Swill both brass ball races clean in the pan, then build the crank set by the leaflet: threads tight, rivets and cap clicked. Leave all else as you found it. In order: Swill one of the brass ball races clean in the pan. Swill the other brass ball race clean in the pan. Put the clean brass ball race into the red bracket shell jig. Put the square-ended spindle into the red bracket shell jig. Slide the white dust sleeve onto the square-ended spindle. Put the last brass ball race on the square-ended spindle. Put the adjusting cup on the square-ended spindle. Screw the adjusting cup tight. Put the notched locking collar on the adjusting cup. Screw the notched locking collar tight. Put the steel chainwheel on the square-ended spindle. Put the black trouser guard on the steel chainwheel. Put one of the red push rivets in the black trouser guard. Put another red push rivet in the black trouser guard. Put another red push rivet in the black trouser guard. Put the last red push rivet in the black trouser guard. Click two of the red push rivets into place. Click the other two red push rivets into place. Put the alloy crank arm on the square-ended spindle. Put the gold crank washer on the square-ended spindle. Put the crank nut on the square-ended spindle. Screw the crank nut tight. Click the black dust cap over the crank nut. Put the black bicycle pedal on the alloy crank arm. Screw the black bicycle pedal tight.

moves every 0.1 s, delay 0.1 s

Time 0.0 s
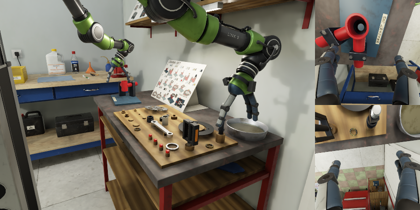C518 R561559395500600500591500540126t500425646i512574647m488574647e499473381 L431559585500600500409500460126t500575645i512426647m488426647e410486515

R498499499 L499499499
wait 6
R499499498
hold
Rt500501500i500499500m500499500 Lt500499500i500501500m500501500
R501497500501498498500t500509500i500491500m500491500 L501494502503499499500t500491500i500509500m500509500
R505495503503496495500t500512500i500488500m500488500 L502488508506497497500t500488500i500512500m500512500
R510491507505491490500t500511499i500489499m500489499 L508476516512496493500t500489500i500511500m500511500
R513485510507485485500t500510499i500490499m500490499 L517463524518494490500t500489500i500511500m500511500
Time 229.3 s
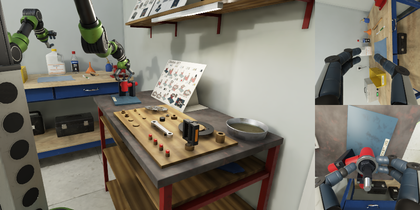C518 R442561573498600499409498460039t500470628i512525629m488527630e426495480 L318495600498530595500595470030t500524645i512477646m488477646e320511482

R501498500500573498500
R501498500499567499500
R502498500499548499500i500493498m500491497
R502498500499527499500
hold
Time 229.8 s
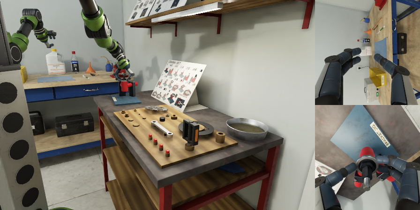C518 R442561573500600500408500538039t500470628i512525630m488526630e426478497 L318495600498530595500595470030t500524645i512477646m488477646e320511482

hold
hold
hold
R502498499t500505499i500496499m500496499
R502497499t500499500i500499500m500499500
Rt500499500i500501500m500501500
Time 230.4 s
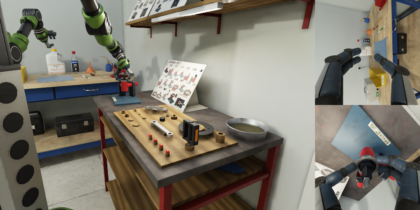C518 R442561573500600500409500541039t500469628i512525630m488527630e426477498 L318495600498530595500595470030t500524645i512477646m488477646e320511482

R502497499500497500500t500498502i500503500m500503500
R502497499500478500500t500498504i500503500
R502498498500456500500t500498503
R501498497500438500500t500500501m500501500
R501498496500430500500t500502497
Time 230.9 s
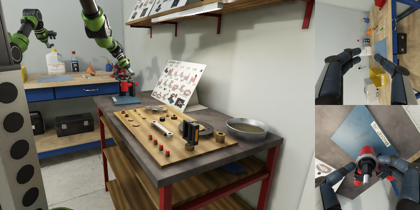C518 R442560574499600499401499514046t500466632i512529630m488530630e425487489 L318495601498530595500595470030t500524645i512477646m488477646e320511482

R501498496501427500500
R502499497501426500500t500501498i500503500m500502500
R502499498501427500500
R502499499502429499500i500497500m500498500
R502499499502447499500i500495500m500495500
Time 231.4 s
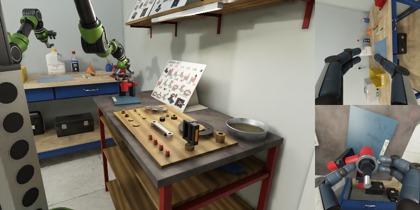C518 R442560573499600498436498423047t500467629i512531630m488531630e428500473 L318495600498530595500595470030t500524645i512477646m488477646e320511482

R501500499502469500500
R501501499t500501500i500501500m500501500
R500501499501498500500t500505498i500499499m500499499
R500501498500516500500t500509497i500496498m500496498
R500501498500537500500t500511496i500493498m500493498
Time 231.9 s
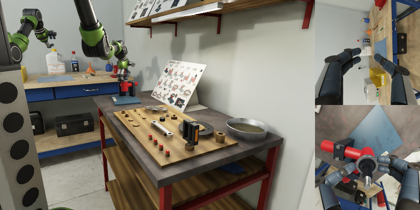C518 R443560573500600500467500405042t500469629i512527630m488528630e429501470 L318495600498530595500595470030t500524645i512477646m488477646e320511482

R499500498500557500500
R499500499500568500500t500511496i500494498m500492498
R499500499500573499500
R500499500500575499500
R500499500500574498500
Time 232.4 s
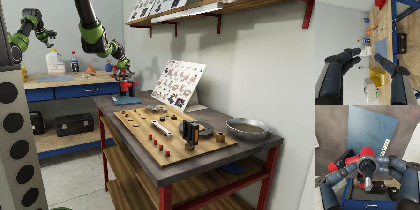C518 R443561573498600499410498457038t500470628i512525629m488527630e426494481 L318495600498530595500595470030t500524645i512477646m488477646e320511482

R501499501500572498500
R501499500500561498500t500506498i500496499m500496499
R502498500499540498500t500501500i500499500m500499500
R502497499499520499500t500499500i500501500m500501500
Rt500498502i500502500m500503500
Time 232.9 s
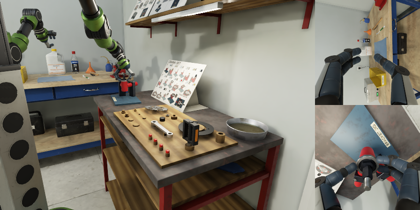C518 R442561573500600500407500538040t500469628i512526629m488528630e426478498 L318495600498530595500595470030t500524645i512477646m488477646e320511482

R502497499500492500500t500498503i500502500
R501497499500470500500
R501498497500449500500t500499501i500501500
R501498496500435500500t500501498
R502498496501428499500
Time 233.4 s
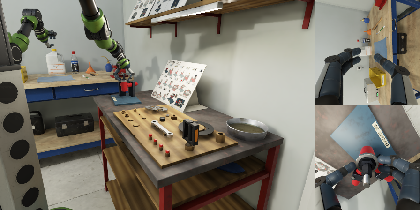C518 R442560574499600499400499507045t500467631i512529630m488530630e425489488 L318495601498530595500595470030t500524645i512477646m488477646e320511482

R502498497501426499500
R502499497501426499500i500503501m500501501
R502499498501427499500
R502499499501435500500t500500501i500496501m500496501
R502500499502456500500i500495500m500495500
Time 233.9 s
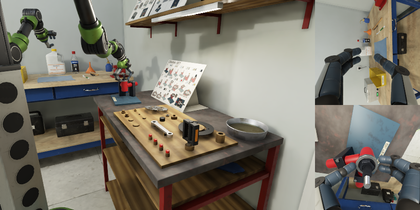C518 R443560573500600498443498418046t500467629i512531630m488531631e428500472 L318495600498530595500595470030t500524645i512477646m488477646e320511482

R501500499502477500500i500498500m500498500
R500501499t500504499i500500499m500500499
R500501499500504500500t500508496i500498498m500497498
R500501498500525500500t500512494i500494497m500493497
R500500498500546500500t500510496i500495498
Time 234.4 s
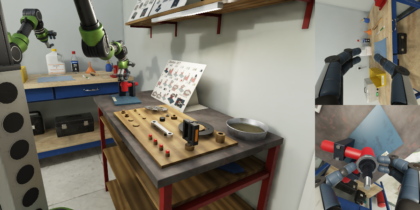C518 R443561573500600500466500406040t500470628i512527629m488528630e429501471 L318495600498530595500595470030t500524645i512477646m488477646e320511482

R499499498500562500500t500511497i500494499m500492498
R499499498500570500500
R499499499500574499500t500510497
R500499500500575498500
R500499500500574498500
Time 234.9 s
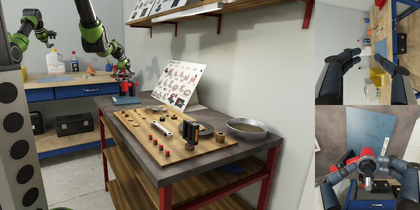C518 R443561573498600499406498465039t500471628i512526629m488527630e426493483 L318495600498530595500595470030t500524645i512477646m488477646e320511482

R501499500500570498500
R501499500500553498500
R502498500499532498500
hold
hold
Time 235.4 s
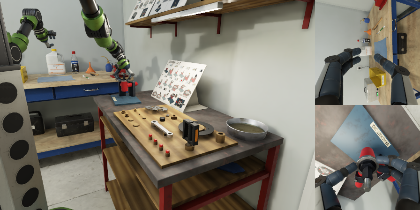C518 R442561573500600500408500538039t500471628i512526630m488527630e426478498 L318495600498530595500595470030t500524645i512477646m488477646e320511482

R502498499500502500500
hold
hold
hold
Rt500506498i500496499m500495499
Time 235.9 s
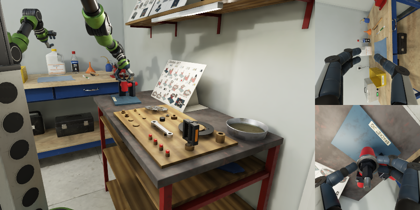C518 R442561573500600500408500540039t500471628i512526630m488527630e426477498 L318495600498530595500595470030t500524645i512477646m488477646e320511482

R502497499t500501500i500499500m500499500
R502496499t500499500i500501500m500501500
R502496499500498500500t500498500i500502500m500502500
R501497499500479500500t500497502i500503500m500503500
R501498498500457500500
R500498496500438500500
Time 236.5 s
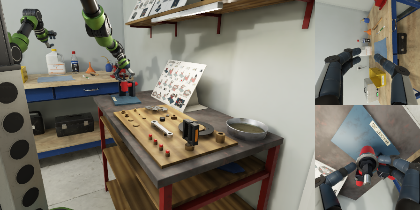C518 R442560574499600499403499523046t500467630i512530630m488530630e425483494 L318495601498530595500595470030t500524645i512477646m488477646e320511482

R501498495501433499500t500503499i500497500m500497500
R502498496501448499500t500504499i500495500m500495500
R502500497501470499500t500504499
R501501499t500501499i500499500m500498500
R501502499500499500500t500506497i500495498m500495498
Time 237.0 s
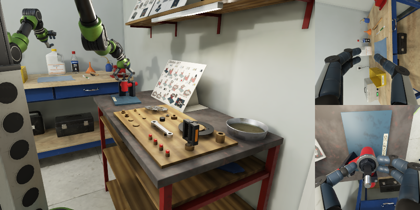C518 R443560573500600500408500460041t500469630i512527631m488528631e426495480 L318495600498530595500595470030t500524645i512477646m488477646e320511482

R501502499500520500500t500511495i500492497m500491497
R501502499500543500500t500512494i500491496m500490496
R501501499500561500500t500512495i500490497m500489497
R500500500500567500500
R501498501500554499500
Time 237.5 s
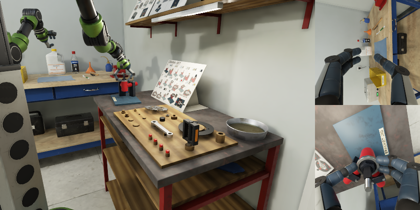C518 R442561573499600500401499513038t500471628i512524629m488528630e425486491 L318495600498530595500595470030t500524645i512477646m488477646e320511482

R502498501500534499500i500493498m500488496
hold
hold
hold
hold
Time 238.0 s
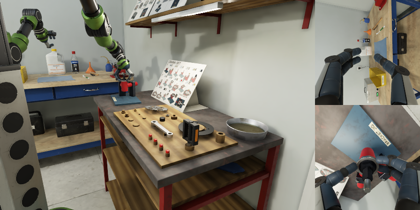C518 R442561573500600500408500540038t500471628i512524629m488528630e426479497 L318495600498530595500595470030t500524645i512477646m488477646e320511482

R501499499500500500500
hold
hold
hold
R501499499500500500500
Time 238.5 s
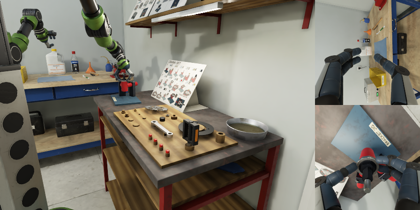C518 R442561573500600500408500538038t500471628i512524629m488528630e426479497 L318495600498530595500595470030t500524645i512477646m488477646e320511482

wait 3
Rt500510497i500494498m500489496
Rt500504499i500497500m500495499
Rt500499500i500501500m500500501
Rt500498500i500502500m500502500
Rt500497502i500503500m500503500
Rt500497503i500503500m500503500
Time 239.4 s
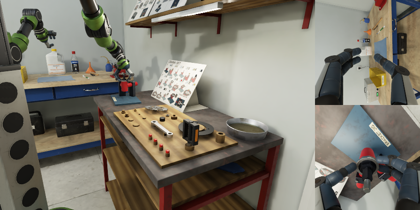C518 R442561573500600500407500538042t500469629i512526630m488529631e426479497 L318495600498530595500595470030t500524645i512477646m488477646e320511482

Rt500498503
Rt500501499i500502499
R500499497m500501500
R500499497t500501499i500504502m500501501
Rt500499501m500501501
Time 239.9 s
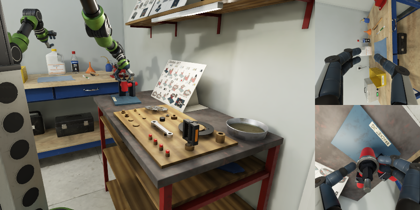C518 R442561573500600500408500539046t500468630i512530629m488532631e426479497 L318495600498530595500595470030t500524645i512477646m488477646e320511482

hold
Rt500499501
Rt500499500i500501501
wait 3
R500498497500502500500
R501498497500503500500
hold
R501499498
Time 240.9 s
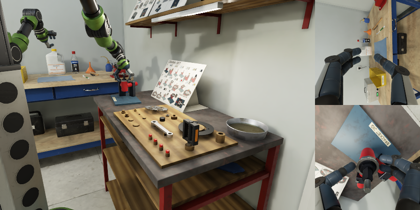C518 R442561572500600500408500540050t500466631i512533632m488533632e426479497 L318495600498530595500595470030t500524645i512477646m488477646e320511482

hold
R500499498
hold
R500495497
R500487495
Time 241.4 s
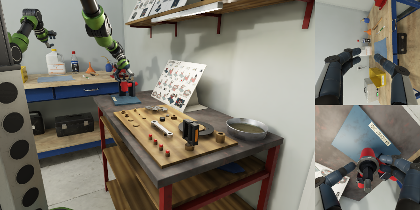C518 R442561573500600500409500541050t500466631i512533632m488533632e426479497 L318495600498530595500595470030t500524645i512477646m488477646e320511482

R499481487500499500500
R496480471499496500500
R493485453498494501500t500505499i500495499m500495499
R493492439497492501500
R497499433497492501500
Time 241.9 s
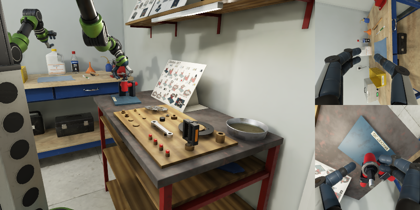C518 R440555561499600498407500536043t500469630i512530631m488530631e425494481 L318495601498530595500595470030t500524645i512477646m488477646e320511482

R504506431496492501500t500501499i500499499m500499499
R513511433496494502500t500503499i500497499m500498499
R522516436495497502500t500501500i500499500m500499500
R531518441496500502500t500503499i500498499m500498499
R539520447496502501500t500500501i500499500m500499500
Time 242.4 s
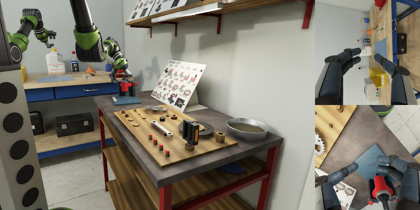C518 R445559535497600493404499529038t500472629i512527631m488527630e427508457 L318495600498530595500595470030t500524645i512477646m488477646e320511482

R546521453496503501500i500499500
R551521459496504501500i500501500
R555522465496504501500i500501500
R558522470497504501500
R560523474497504501500
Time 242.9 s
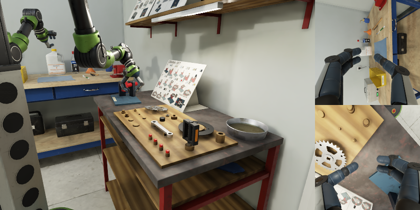C518 R465568518494599488406499534038t500472630i512527630m488527630e431511446 L318495600498530595500595470030t500524645i512477646m488477646e320511482

R562523478498504500500
R562523482498505500500
R561524486498504500500
R555524489498504500500
R543523492
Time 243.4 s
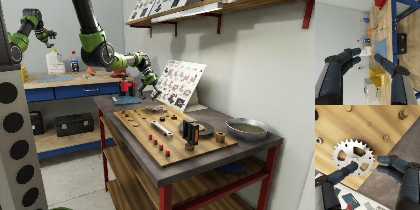C518 R490578510492599485408498540038t500472630i512527630m488526630e439509450 L318495600498530595500595470030t500524645i512477646m488477646e320511482

R529519495
R515512497
hold
hold
hold
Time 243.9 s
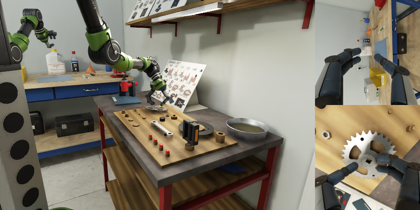C518 R497583509492599485409499541038t500472630i512527630m488526630e442508452 L318495600498530595500595470030t500524645i512477646m488477646e320511482

hold
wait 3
R499500500
hold
hold
hold
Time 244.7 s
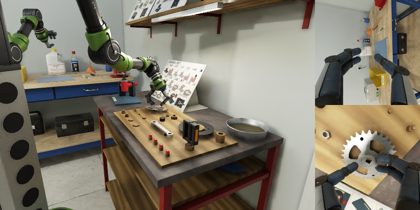C518 R497583510492599485409499541038t500472630i512527630m488526630e442508452 L318495600498530595500595470030t500524645i512477646m488477646e320511482

hold
R499501500
R498502500
R498504500
R498505500500499501500
R498506499
R499506499
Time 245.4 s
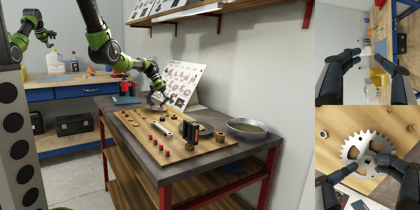C518 R496585510492598485408499540038t500472630i512527630m488526630e443507453 L318495600498530595500595470030t500524645i512477646m488477646e320511482

R499506498500500500500
R499506498
R499504498
R500499499t500500499m500501500
hold
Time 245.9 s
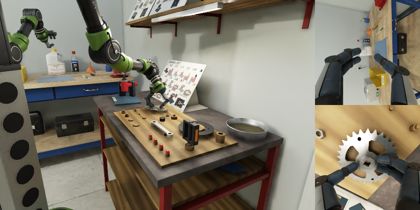C518 R496587510492599485408499540038t500472630i512527630m488526630e443507453 L318495600498530595500595470030t500524645i512477646m488477646e320511482

hold
hold
hold
R499499499
Ri500499500
Rt500504500i500495500m500495500
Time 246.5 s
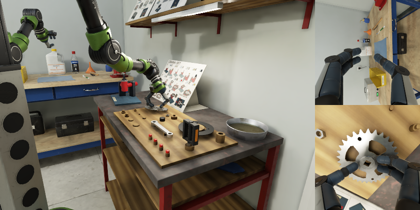C518 R496587510492598485408498540038t500472629i512527630m488527630e443507453 L318495600498530595500595470030t500524645i512477646m488477646e320511482

hold
Rt500504500i500495500
Rt500504500i500495500m500495500
Rt500504500i500495500
Rt500504500i500495500m500495500
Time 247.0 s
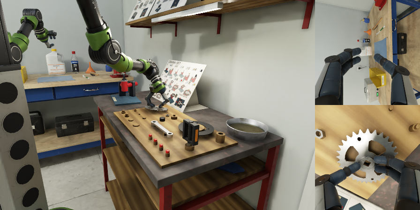C518 R496587510492598485408498540025t500478629i512520630m488520630e443507453 L318495600498530595500595470030t500524645i512477646m488477646e320511482

Rt500504500i500495500m500495500
Rt500504500i500500501m500500501
Rt500501500i500499500m500499500
Rt500504498i500496498m500497498
Rt500508495i500493496m500493496
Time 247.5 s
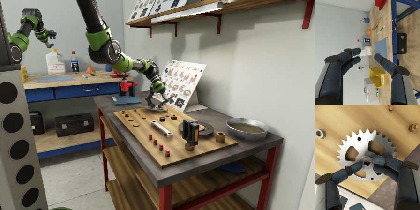C518 R496586510492598485408498540021t500480629i512518631m488519631e443507453 L318495600498530595500595470030t500524645i512477646m488477646e320511482

Rt500510494i500491496m500492496
hold
Ri500491496m500491496
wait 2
R500495499
R499491499
R497481502500498500500
R494472506501496499500
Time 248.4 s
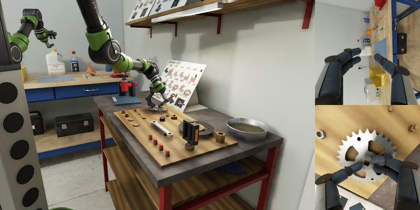C518 R496585510491598485408498540021t500480629i512518631m488519631e442508453 L318495600498530595500595470030t500524645i512477646m488477646e320511482

R486460515501491499500
R477453524502486499500
R470450532502481499500
R466451537503479499500
R463453540503477499500
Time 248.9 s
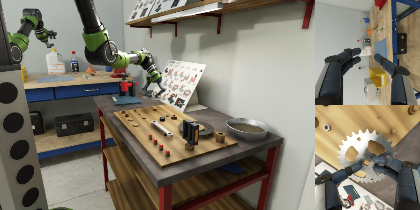C518 R489569518495599486403499524021t500480629i512518631m488519631e438509452 L318495600498530595500595470030t500524645i512477646m488477646e320511482

R462456541503476499500
R462459542503476499500
R462462541503476499500
R462464541504476500500
R462466541504476500500
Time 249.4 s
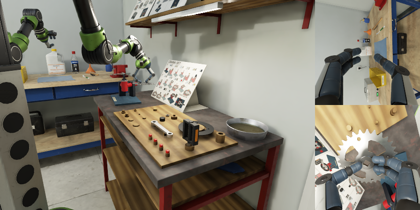C518 R474552536502599489400501491021t500480629i512518631m488519631e434507457 L318495600498530595500595470030t500524645i512477646m488477646e320511482

R462468542504476501500
R462471541504476501500
R463474541504475501500
R463477541504475501500
R463481541504475501500
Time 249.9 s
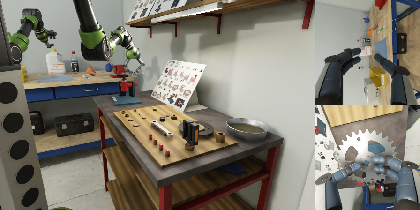C518 R459541553504600495409501458021t500480629i512518631m488519631e430504466 L318495600498530595500595470030t500524645i512477646m488477646e320511482

R463485541504476501500
R465494538503478502500
R468503535503480502500
R476514526502485502500
R485520516502490501500
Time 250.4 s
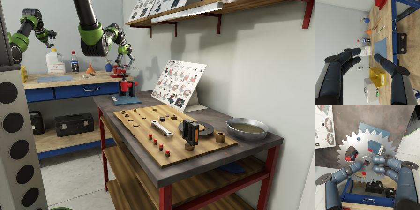C518 R445538570503600500427502431021t500480629i512518631m488519631e427499474 L318495600498530595500595470030t500524645i512477646m488477646e320511482

R493516507
R498509501
R500502499501499500500
hold
hold
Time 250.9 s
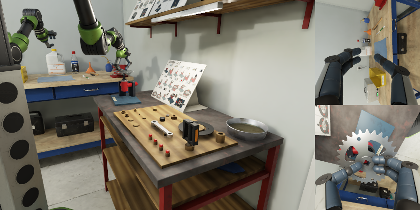C518 R442543573502600501432503427021t500480629i512518631m488519631e427499474 L318495600498530595500595470030t500524645i512477646m488477646e320511482

hold
hold
hold
R501498498
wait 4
R500501498
R500503498499500499500
R500505498
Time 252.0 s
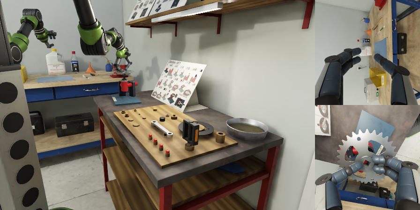C518 R442544573503600501432503427021t500480629i512518631m488519631e427500473 L318495600498530595500595470030t500524645i512477646m488477646e320511482

R500505498
R500505499
R500506499
R500506499
R500506498
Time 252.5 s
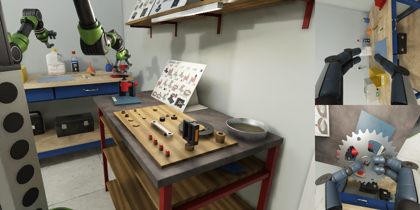C518 R442546573503600500432503426021t500480629i512518631m488519631e426499474 L318495600498530595500595470030t500524645i512477646m488477646e320511482

R500505498
R500505498
R500505499
R500506499
R500506499
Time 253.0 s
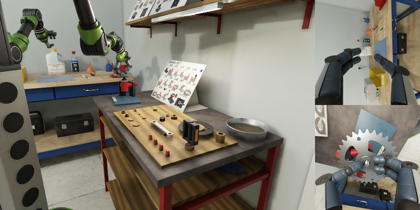C518 R442549573503600500432503426021t500480629i512518631m488519631e426500473 L318495600498530595500595470030t500524645i512477646m488477646e320511482

R500506499
R500506499
R500506499
R500505499
R501505498
